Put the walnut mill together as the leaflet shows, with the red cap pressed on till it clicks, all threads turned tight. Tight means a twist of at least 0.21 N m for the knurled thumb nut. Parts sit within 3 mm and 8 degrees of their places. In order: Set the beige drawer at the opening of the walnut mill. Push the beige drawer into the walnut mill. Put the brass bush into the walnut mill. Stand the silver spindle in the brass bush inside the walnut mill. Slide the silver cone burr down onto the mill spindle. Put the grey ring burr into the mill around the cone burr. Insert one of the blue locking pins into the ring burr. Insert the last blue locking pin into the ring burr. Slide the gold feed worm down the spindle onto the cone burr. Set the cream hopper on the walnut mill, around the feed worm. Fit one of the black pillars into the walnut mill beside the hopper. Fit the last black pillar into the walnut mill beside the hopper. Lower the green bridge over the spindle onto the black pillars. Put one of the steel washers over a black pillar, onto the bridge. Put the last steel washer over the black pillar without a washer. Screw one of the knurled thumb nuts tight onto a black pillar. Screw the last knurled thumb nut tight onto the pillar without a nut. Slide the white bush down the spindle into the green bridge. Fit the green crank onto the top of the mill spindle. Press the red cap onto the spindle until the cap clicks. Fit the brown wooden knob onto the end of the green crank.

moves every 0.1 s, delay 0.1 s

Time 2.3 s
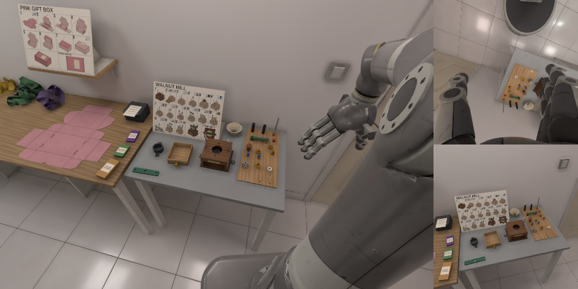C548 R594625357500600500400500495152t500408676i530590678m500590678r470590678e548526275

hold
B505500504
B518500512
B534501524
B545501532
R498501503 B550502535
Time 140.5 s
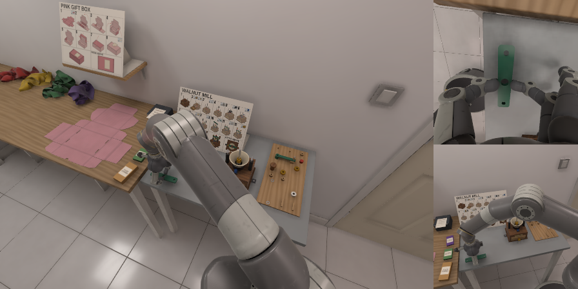C548 R437716391500600501534499594020t500476658i530609669m500519660r470611668e479585329

R544472504499501500500i500492505
R545472503i500492505r500503498
R545473503
R546473504
R546473504499501499500
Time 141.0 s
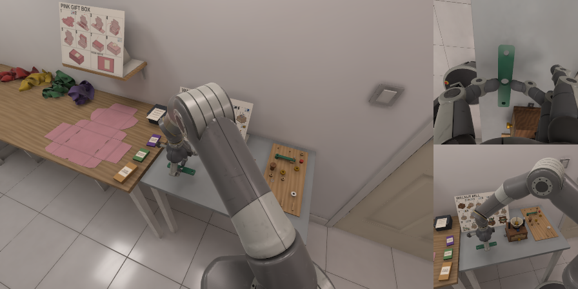C548 R461701393500600501535500594019t500476658i530598675m500519660r470606672e493567327

R546473503
R545473503500501500500i500501499
R545473504500501500500
R546472504
R545473504499501499500i500498500
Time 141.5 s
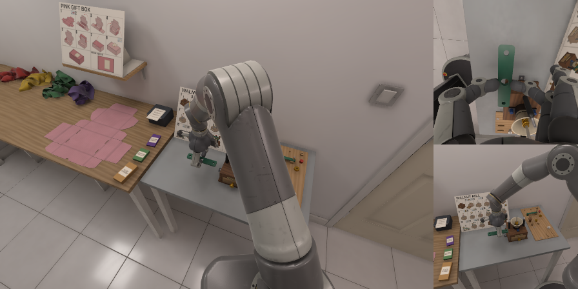C548 R486686394499600501536499593019t500476658i530598675m500519660r470605672e508554323

R545473503
R545473503i500497501
R546473503500501500500
R546475504
R546477504
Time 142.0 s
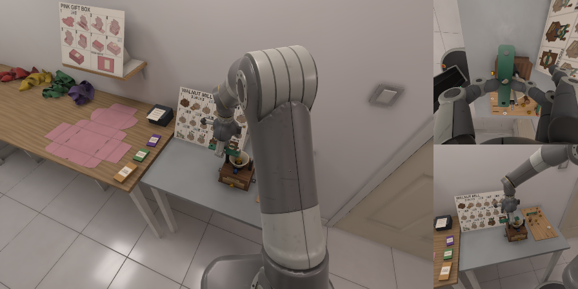C548 R511671396500600501538499593019t500476658i530595676m500519660r470605672e521545317

R539491503499501499500
R527512502
R514523501
R505519501
R501512500
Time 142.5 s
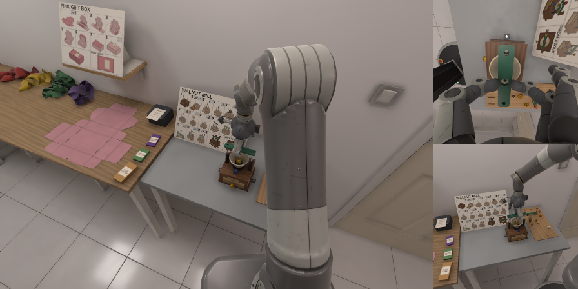C548 R527674397500600500538500592019t500476658i530595676m500519660r470605672e528544317

R500510499
R500507500
R500503500
hold
hold
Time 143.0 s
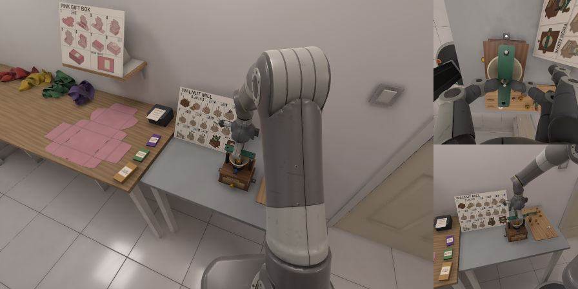C548 R527677397500600500539500592019t500476658i530595676m500519660r470605672e528546320

R500502500
R501506500501500500500
R501508500
R500508500
R500510500
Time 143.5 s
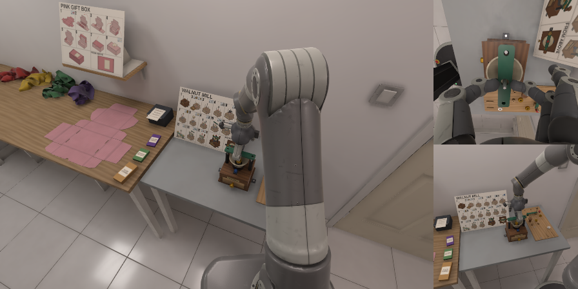C548 R527680397500600501538499592019t500476658i530595676m500519660r470605672e528547321

R500512500
R500512500
R500510500
R500506500t500506498m500489494
hold
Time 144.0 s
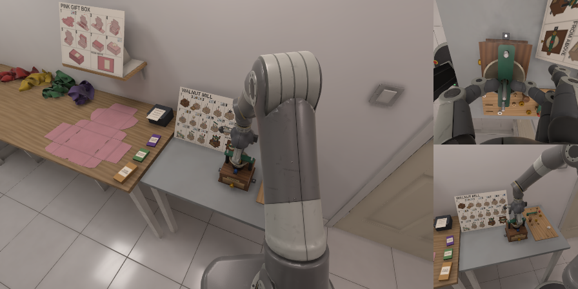C548 R527686397500600500538499592019t500476658i530595676m500519660r470605672e528549324

hold
R500501500t500505498m500492496r500502499
Rt500502499m500497499r500501500
Rt500499500m500501500
R500500499t500498500m500502500
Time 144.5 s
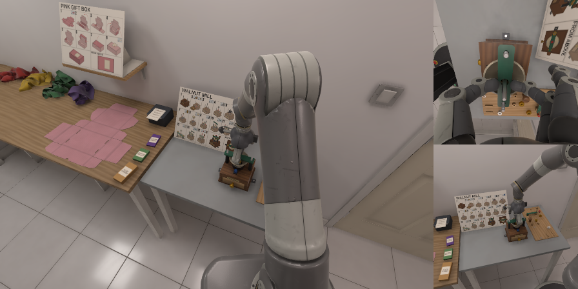C548 R527686397500600501539499592020t500475659i530595676m500519660r470606672e528550324

R501494499t500496500m500504500
R504487499500502500500t500495500m500505500
R515482494500505500500t500498500i500514493m500505500r500509494
R527484489500509500500t500500499i500520489r500515489
R538494484500512501500i500522486r500511492
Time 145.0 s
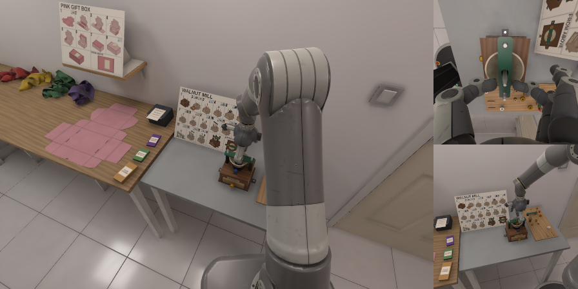C548 R532680395501600501544499590029t500472659i530602673m500524660r470609670e529547321

R543507481499513501500i500515489r500506495
R541522486499514500500i500511491r500507494
R536535493500514500500r500507493
R532542497500514500500i500504497r500506494
R530543498500514500500i500502498
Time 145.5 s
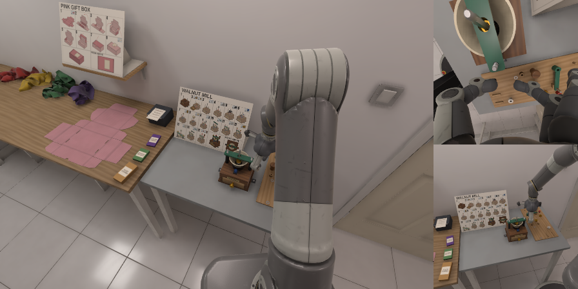C548 R553691388500600500565500576029t500472658i530623658m500525660r470622659e537547322

R529544499500514499500
R528544499501513499500
R526540499501512500500
R522534499501511500500
R514526500501507500500
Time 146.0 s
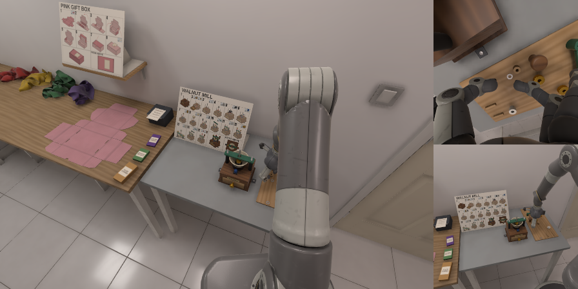C548 R568714387500600500582500557029t500472658i530624657m500525660r470624657e545562336

R506518501
R502509500500501500500
hold
hold
hold
R499502500t500504500m500496500r500501500
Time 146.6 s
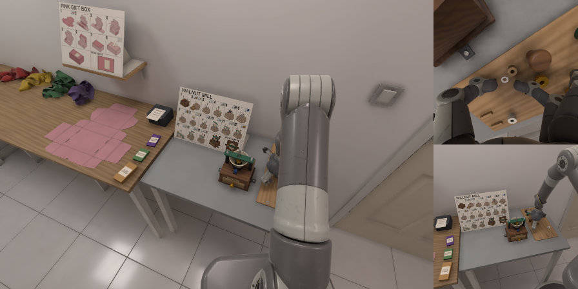C548 R571721387499600500585500553029t500472658i530624657m500525660r470624657e548568340

R500504500t500502500i500500501m500497499
R500504500t500503499i500497503m500495498r500497503
R500504500500500499500t500499500i500500501m500499500r500499501
R500503500t500501499i500498502m500497499r500498502
R500502500t500502501i500502499m500500501r500501499
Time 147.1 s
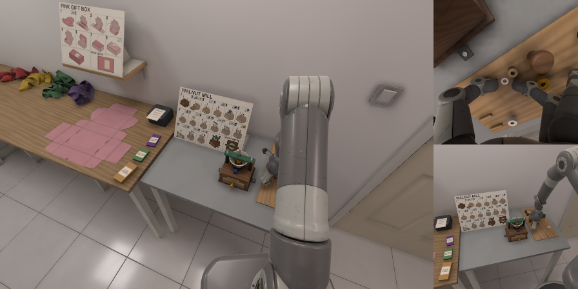C548 R571723387500600500585500553023t500475657i530623658m500521659r470623658e548569341

R500502500t500501500i500499500m500498500
R500502500t500502501i500501499m500501501
Rt500501500i500502498r500503497
R500502500i500503497
R500502500i500504496
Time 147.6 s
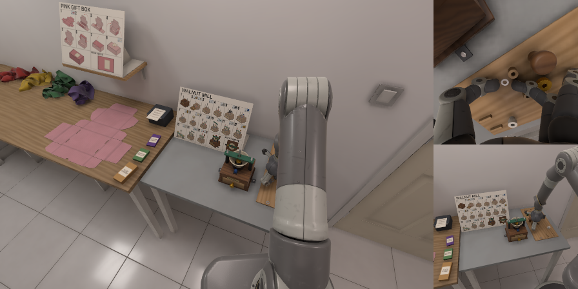C548 R571724387500600500585500553021t500476657i530622659m500521660r470622660e548570341

hold
Rt500501501
hold
Rt500504501i500503497m500496501r500503497
Rt500505500
R500501500m500495500
Rt500504500m500495500
Rm500495500
Rt500503500m500495500
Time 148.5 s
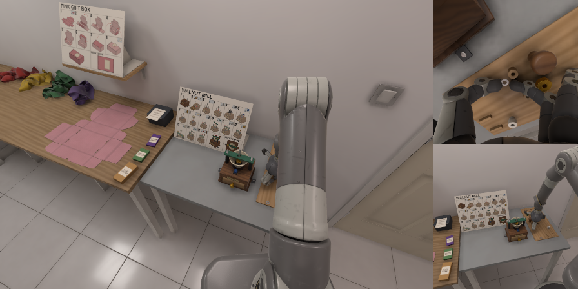C548 R571724387500600500585500553011t500481658i530621661m500516660r470621660e548570341

Rt500503500m500495500
Rt500500499m500498499r500503497
R500501500t500502498i500501499m500496497r500499500
Ri500497503r500496503
Rt500503499i500494504m500495498r500494504
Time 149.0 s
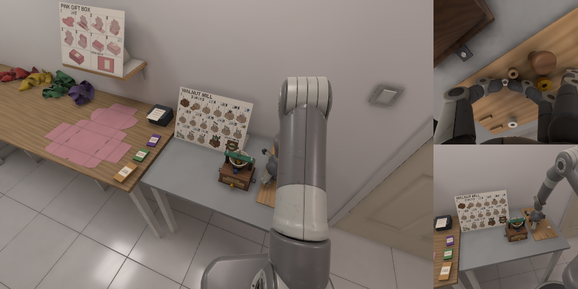C548 R571723387500600500585500553007t500482658i530620661m500513660r470620661e548570341

Ri500494505r500495504
R499501499500499501500i500493505r500495504
Ri500492506
R499502499i500495503
hold
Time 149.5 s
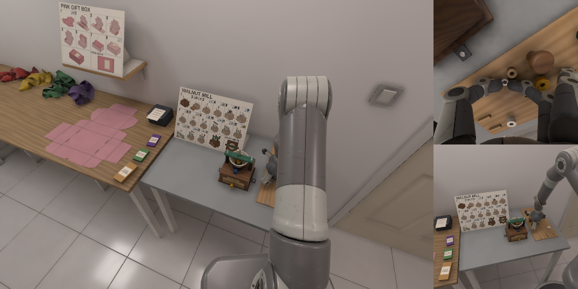C548 R571723388502600501584498554007t500482658i530613667m500513660r470614666e547569341

R497499498
R496494498
R492486500
R488478501499501501500
R484468502
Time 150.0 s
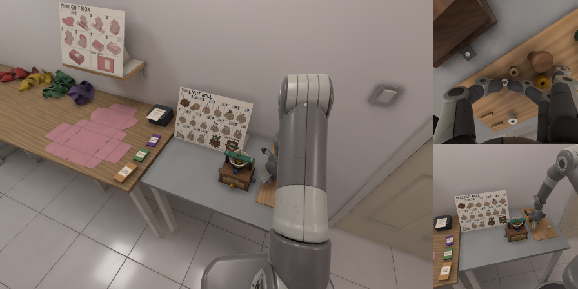C548 R569720387501600501584499554007t500482658i530606671m500513660r470612668e546567339

R480461502
R478456502499501500500
R476455503
R476454503499501500500
R476454503499501500500
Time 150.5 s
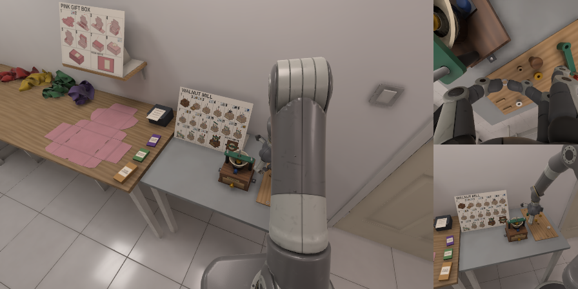C548 R558698389501600501585499552007t500482658i530605672m500513660r470612668e536553329

R476454503
R476458503500501500500
R476472503
R477487503499501500500
R484500503
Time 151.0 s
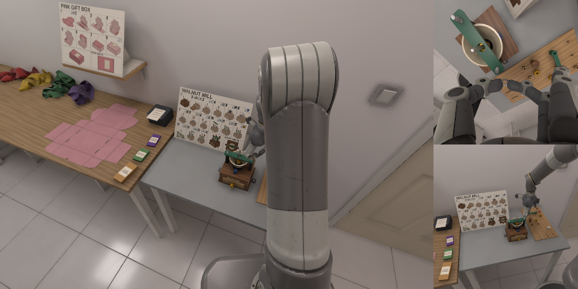C548 R545676390501600501586499551007t500482658i530605672m500513660r470612668e528543316

R492509502
R498511500500500501500
R500509500
R500505500
hold
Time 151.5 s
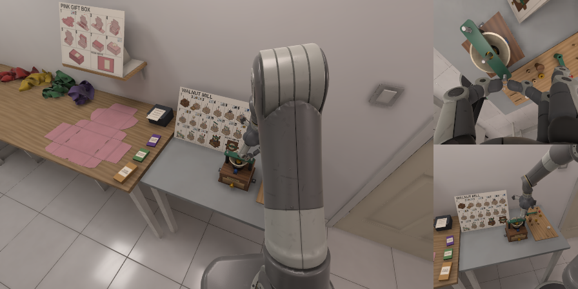C548 R540679391500600500587500550007t500482658i530605672m500513660r470612668e526544318

R500500500
hold
hold
R500503500
R501505500499500500500
R501507500
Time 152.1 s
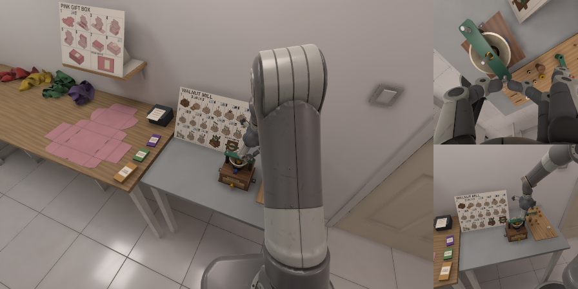C548 R540680391500600500587500550007t500482658i530605672m500513660r470612668e526545318

R500509500
R500511499
R500511500
R500507500
hold
